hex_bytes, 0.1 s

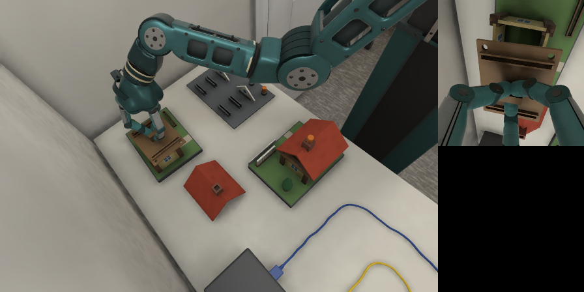R -234 518 333, -8 97 -23, 96 14 25, 6, tips 0 -7 149, 6 4 149, -16 9 154. Base. Camera 1464, -11 87 47, 99 13 0

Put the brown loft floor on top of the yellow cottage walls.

83C7DC84480280982FF5D800800800800800800800800800800800800
